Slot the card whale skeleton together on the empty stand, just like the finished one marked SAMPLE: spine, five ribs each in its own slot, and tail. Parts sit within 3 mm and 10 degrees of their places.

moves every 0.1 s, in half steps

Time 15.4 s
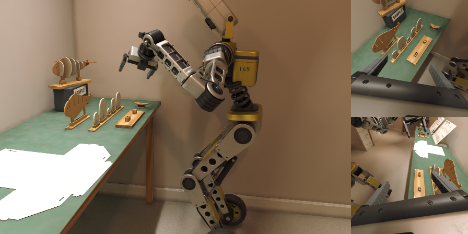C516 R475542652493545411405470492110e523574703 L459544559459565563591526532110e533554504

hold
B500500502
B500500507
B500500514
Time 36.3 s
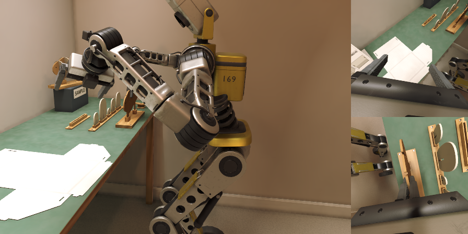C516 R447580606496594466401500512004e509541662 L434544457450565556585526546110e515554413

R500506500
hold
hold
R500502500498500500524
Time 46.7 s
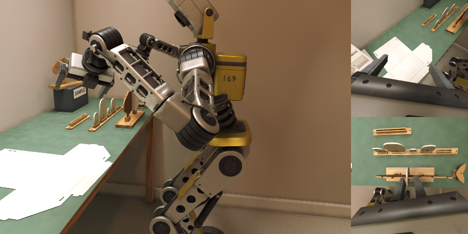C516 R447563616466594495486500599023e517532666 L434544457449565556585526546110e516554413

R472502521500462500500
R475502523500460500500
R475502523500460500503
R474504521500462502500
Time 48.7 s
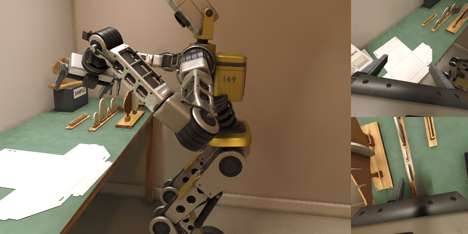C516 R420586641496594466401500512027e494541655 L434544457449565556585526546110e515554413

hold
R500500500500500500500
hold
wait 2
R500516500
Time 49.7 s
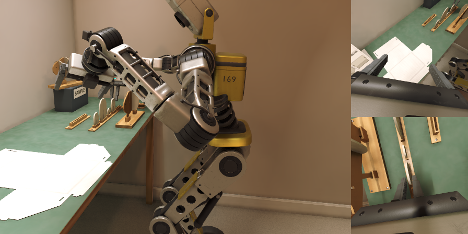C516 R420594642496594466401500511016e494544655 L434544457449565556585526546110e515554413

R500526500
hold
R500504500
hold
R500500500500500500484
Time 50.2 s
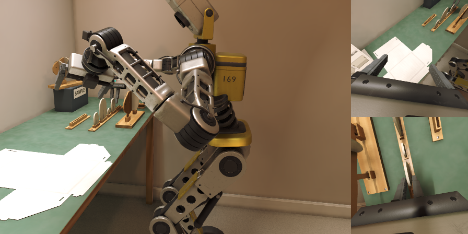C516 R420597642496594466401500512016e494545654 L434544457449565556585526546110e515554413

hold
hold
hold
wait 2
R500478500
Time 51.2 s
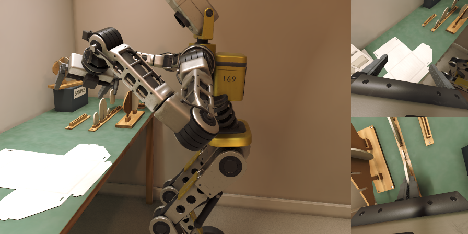C516 R420582642492594467403500524004e495541656 L434544457449565556585526546110e515554413

R496418501500536500500
R498418499500538498500
R499422496500540500500
R504432491500538500500
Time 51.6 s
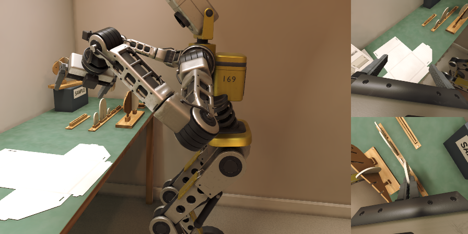C516 R419565641483594471414500551004e497535658 L433544457450565556585526546110e515554413

R510442481500538500500
R515454469498538500500
R523466459498538500500
R528478449500538498500
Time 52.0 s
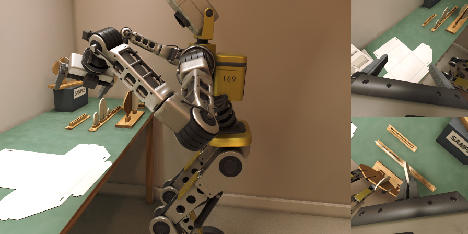C516 R423556634475594477431500573004e501533661 L434544457450565556585526546110e515554413

R532488440500540498500
R537496435500540500500
R540500432498538500500
R540502430498538499500
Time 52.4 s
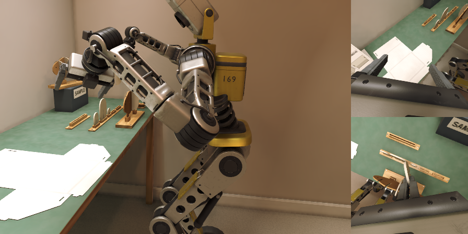C516 R431555620469594485455500589004e505532662 L434544457450565556585526546110e515554413

R539500432500538498500
R539500432500538498500
R540500430500538500500
R540500430500540500500
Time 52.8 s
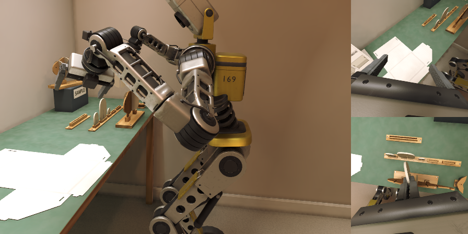C516 R440555605466594494482499598004e501533661 L434544457450565556585526546110e515554413

R540500432500540500500e451494477
R539508434498538499500e450486474
R536516439498534499500e451482471
R526526456500524498500e469480483
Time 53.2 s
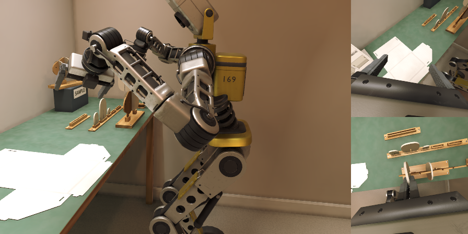C516 R448558592466594503508500600004e490530655 L434544457450565556585526546110e515554413

R513532478500512500500e490486494
R506522492498506500500
hold
hold
hold
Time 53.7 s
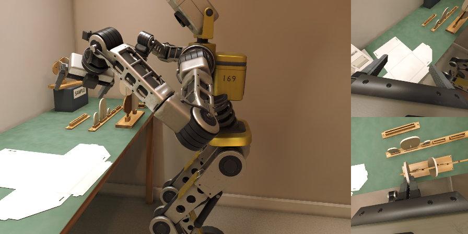C516 R449561590466594504512500599004e489529654 L434544457449565556585526546110e516554413

hold
R498504499
R497510497
R499514496
R502516500
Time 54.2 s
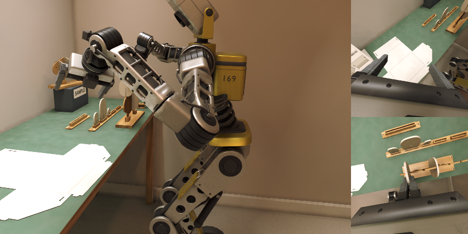C516 R449563590466594504512500599004e489529654 L434544457450565556585526546110e516554413

R500526500
R500540500
R500552500
R500558502
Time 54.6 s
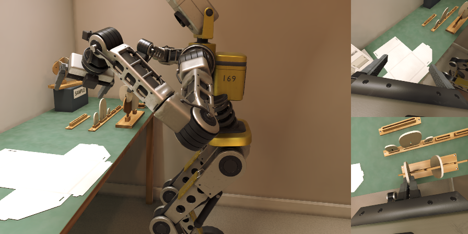C516 R449571590466594504512500599004e490533655 L434544457450565556585526546110e516554413

R500556500
R500552500
R500536500
R500522500
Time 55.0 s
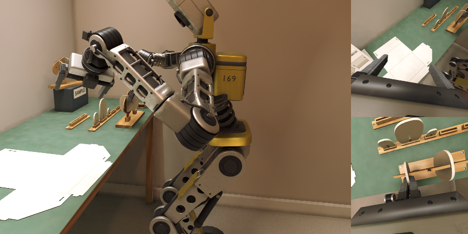C516 R449582590466594504512500599004e492538655 L434544457450565556585526546110e516554413

hold
hold
R500502500
hold
R500502500502500500516
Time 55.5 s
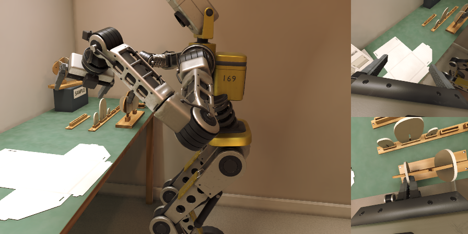C516 R449583590466594504512500599004e492539655 L434544457449565556585526546110e516554413

hold
hold
hold
R500494500
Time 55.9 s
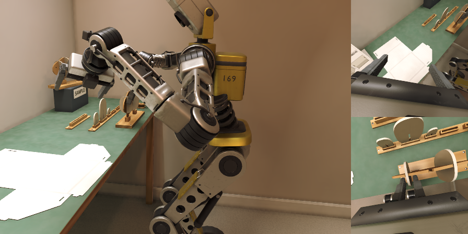C516 R449583590466594505512500599020e492539655 L434544457449565556585526546110e516554413

R502468500
R502438500e490466501
R500420502500496500500
R497418505500492498500
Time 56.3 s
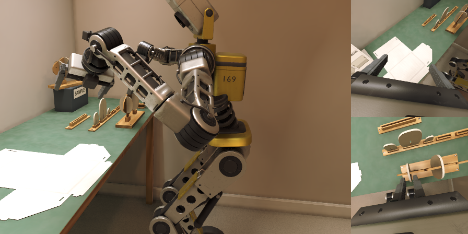C516 R449569590466594504510500599020e490533655 L434544457450565556585526546110e515554413

R489440513500480498500
R481468521500468500503
R475488525500464500500
R473498525500464500500
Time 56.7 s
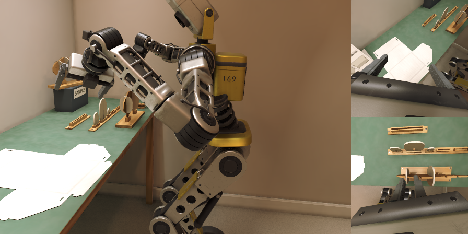C516 R445563594467594496488500599023e495530658 L434544457449565556585526546110e515554413

R473502525500462500500
R476504527500462500500
R475504525500462500500
R475502525500462500504
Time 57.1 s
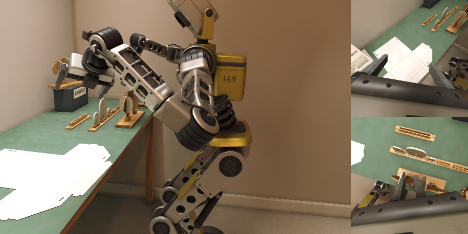C516 R439564600470594487460500592023e500531660 L434544457449565556585526546110e515554413

R474502527500462500500
R474506527500462500500
R474508527500462500500
R472512530500462500500
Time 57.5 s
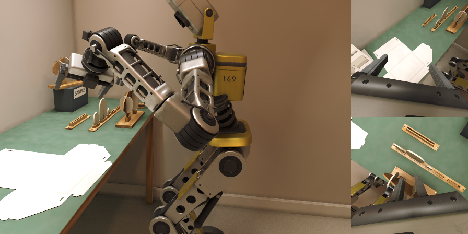C516 R434565606475594479436500577027e502531661 L434544457449565556585526546110e515554413

R471516532500462500500
R470518535500462500500
R468522537502464501500
R466528537502464501500
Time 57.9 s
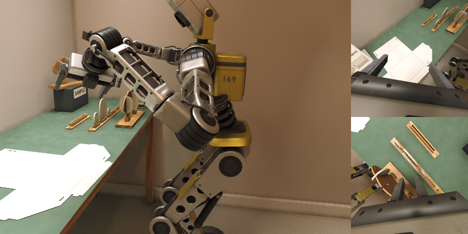C516 R427569613482595473418500557027e500533660 L434544457449565556585526546110e515554413

R465532540500462500500
R465534540500462500500
R468544537502462500500
R473556532502462500500
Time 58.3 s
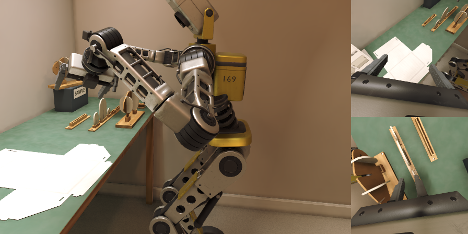C516 R420578621491595469405501531027e495536657 L434544457449565556585526546110e515554413

R481572523500466502500
R489580515500472502500
R496568507500480500500
R499546502500488500500
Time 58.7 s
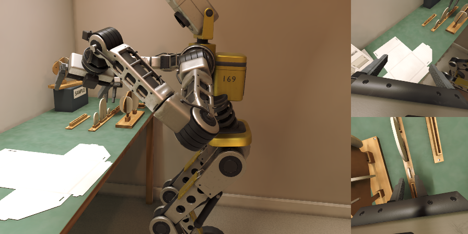C516 R418593624497594467401501513027e491541654 L433544457450565556585526546110e515554413

R500522500
hold
hold
hold
hold
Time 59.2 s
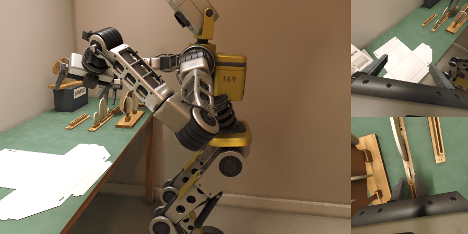C516 R418595624497594467401501512027e491542653 L434544457449565556585526546110e515554413

R500522502500500502496
R500544502500500502489
R500548502
R500536500e497506497
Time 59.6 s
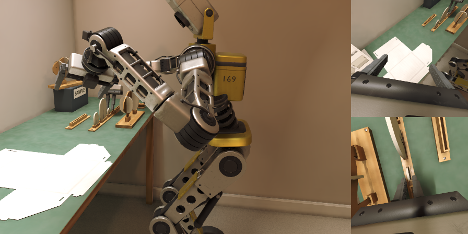C516 R418602624496594467401500512016e491545653 L434544457450565556585526546110e515554413

R500520500
hold
hold
R500500500500500500484
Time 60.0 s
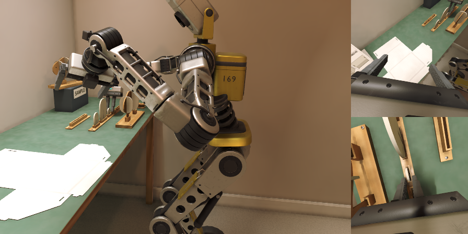C516 R418604624496594468401500512010e491545653 L434544457449565556585526546110e515554413

hold
hold
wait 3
R500478500
R500456500500502500500
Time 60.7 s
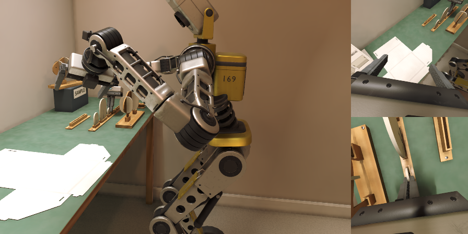C516 R418603624496594467401500512004e491544653 L433544457450565556585526546110e516554413

R498442500500514500500
R498440500500526500500
R496436501500534500500
R496436501500538500500
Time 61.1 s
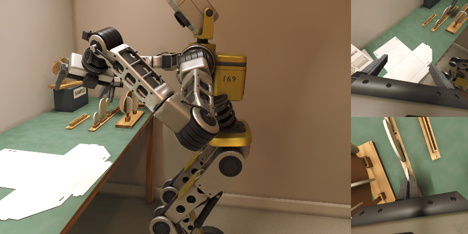C516 R417590624490595469404500528004e493540656 L434544457450565556585526546110e515554413

R496436501500538500500
R499438502500538500500
R500440502500538500500
R503442503500538500500
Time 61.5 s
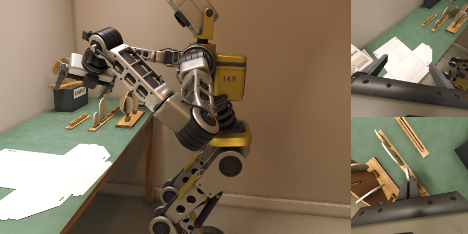C516 R417576625482595473416499554004e496535658 L434544457450565556585526546110e515554413

R509448504500538498500
R516456506498540500500
R524464506500540500500
R531470509500538500500
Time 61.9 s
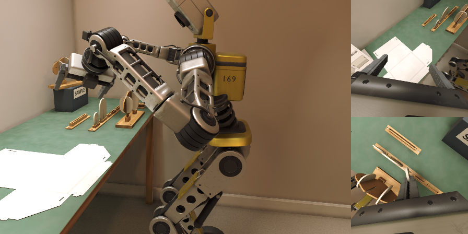C516 R420566626475595479436499577004e500532660 L434544457450565556585526546110e515554413

R540478511500538500500
R547486513500538500500
R553492513500538498500
R557498514498538499500
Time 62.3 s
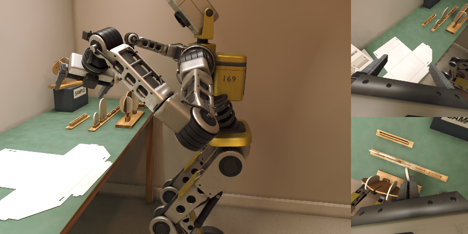C516 R430563629470594488460499592004e510530664 L434544457450565556585526546110e515554413

R561500513498540500500
R561502513500540500500
R562502515500538498500
R562506515500538498500
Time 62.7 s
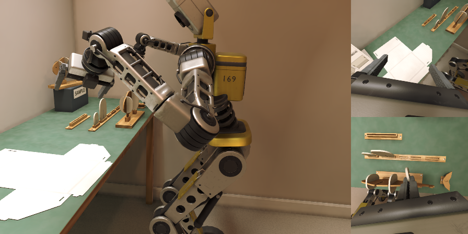C516 R443563632467594496488500599004e523527667 L434544457450565556585526546110e515554413

R559522514500536500500
R550540512500532500500
R533548508500520498500
R516544504500508498500
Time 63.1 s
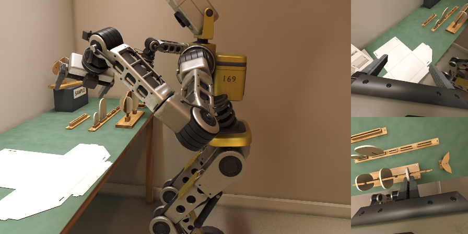C516 R454570634467594504510500599004e534525667 L434544457449565556585526546110e515554413

R504526501
hold
hold
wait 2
R498504500500502502500
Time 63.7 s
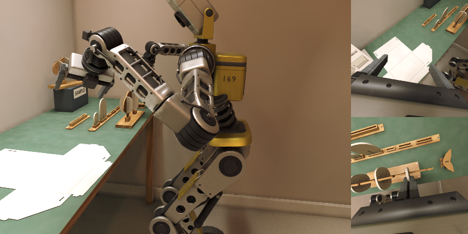C516 R454573634468595504511500599004e535525667 L434544457449565556585526546110e515554413

R498510500
R500512500
R502514500
R500524500
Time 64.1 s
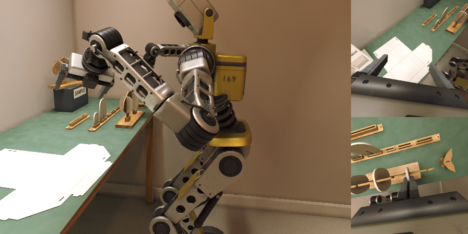C516 R454576634467594504512500599004e535525667 L434544457449565556585526546110e515554413

R500534500
R500538500
R500538500
R500530500
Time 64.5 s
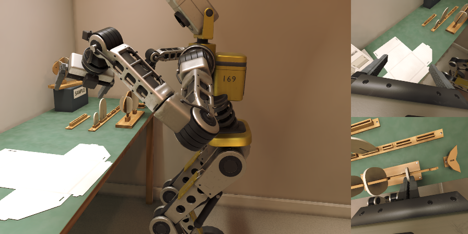C516 R454583634467594504512500599004e535526667 L434544457449565556585526546110e515554413

R500518500
R500508500
hold
hold
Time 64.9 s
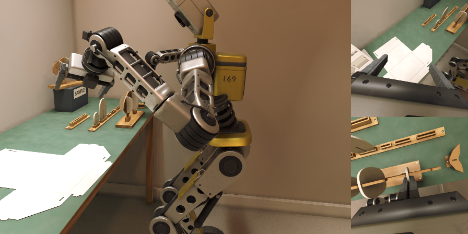C516 R454586634467594504512500599004e535526667 L434544457449565556585526546110e515554413

R500502500500500498516
hold
hold
hold
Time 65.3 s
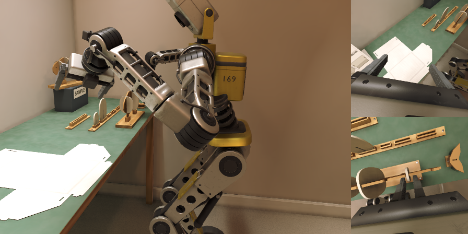C516 R454586634468594504512500599020e535526667 L434544457450565556585526546110e515554413

R500482500
R502452500
R502428500
R504416499
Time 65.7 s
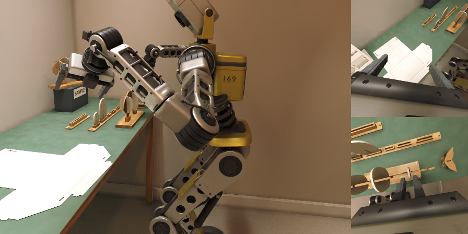C516 R454575634467594504512500599020e535525667 L434544457449565556585526546110e515554413

R497422495500492500500
R484438487500480500500
R474462480500470500503
R469484477500464500500
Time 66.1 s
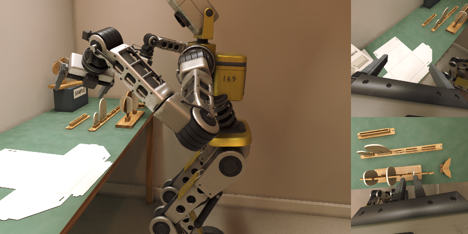C516 R451563631467594499496500600023e531525667 L434544457449565556585526546110e515554413

R469498477500462500500
R469502477500462502500
R469502475499464502500e467504498
R469502475498464500500e465502499
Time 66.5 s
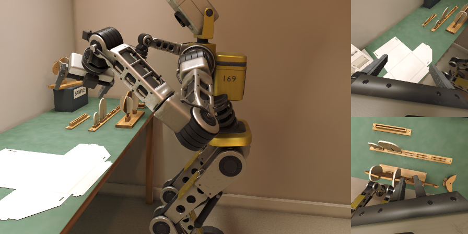C516 R444563626468594489468500595023e524527667 L434544457449565556585526546110e516554413

R467502477500462500503
R469502475500462500500
R469504475500462502500
R467506475499464502500
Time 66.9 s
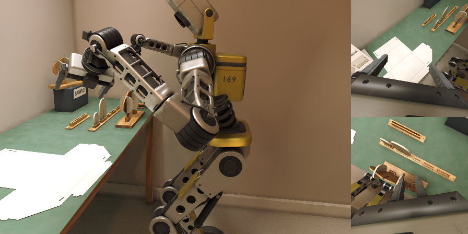C516 R437564621472594481443500582026e515529665 L434544457449565556585526546110e515554413

R464508474498464500500
R464510472500462500500
R464512470500462500503
R462514471500464502500
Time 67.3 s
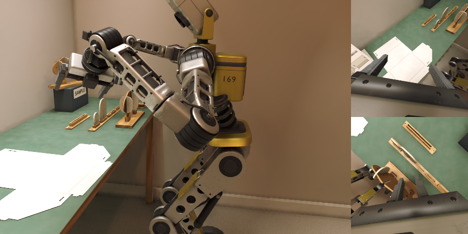C516 R429566614479594473422500563029e505531662 L434544457449565556585526546110e515554413

R459518469500464502500
R457518468500464500500
R457520468500462500500
R460522471500462502500
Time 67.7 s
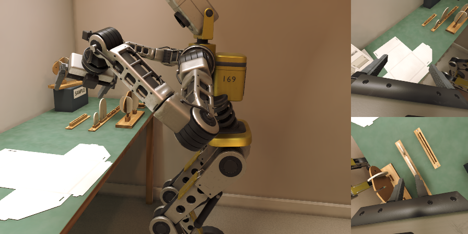C516 R420571608487594468408500539029e493534656 L434544457449565556585526546110e515554413

R467524475499464502500
R474528480499466502500
R482528486500470500500
R492524492500478500500
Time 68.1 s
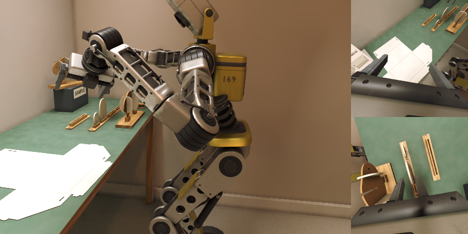C516 R415576604495594465401500516029e485537650 L434544457449565556585526546110e515554413

R497514497500488502500
R500506500
hold
R500500500500500500500
hold
R500500500
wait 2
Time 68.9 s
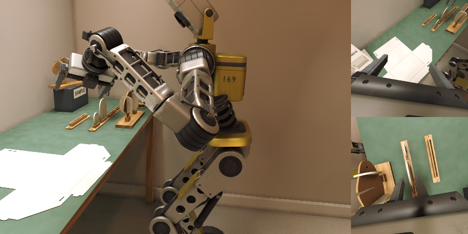C516 R415578604495594465401499512029e484538650 L434544457449565556585526546110e515554413

R500516502500500498497
R500532502500498498491
R500542500
R500540500500500500496
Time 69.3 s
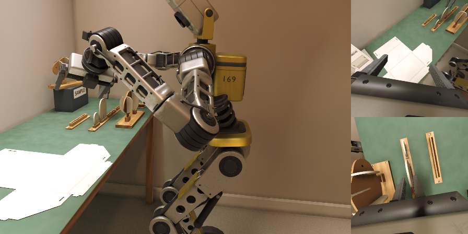C516 R415583604496594465401500511020e484540649 L434544457450565556585526546110e515554413

R500532500
R500524500
hold
R500504500
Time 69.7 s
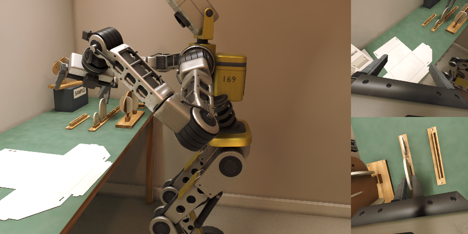C516 R415589604496594465401500512016e485542649 L434544457449565556585526546110e515554413

hold
R500500500500500500484
hold
hold
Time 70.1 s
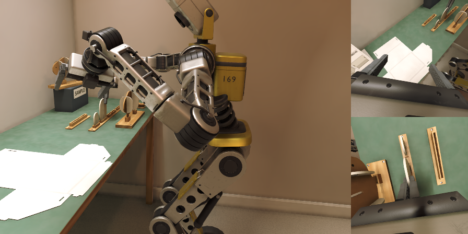C516 R415589604496594465401500512004e485542649 L434544457449565556585526546110e515554413

hold
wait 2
R500478500
R500456500500502500500
R498444500500514500500
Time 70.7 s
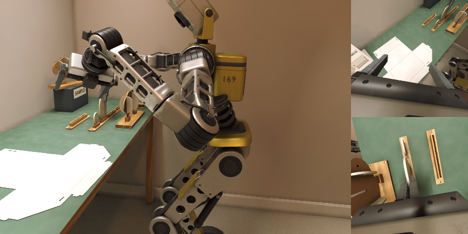C516 R415584604496594465401500512004e484540649 L434544457450565556585526546110e515554413

R498442500500524498500
R496440501500532498500e507470511
R496438501500536500500
R497438503500538500500
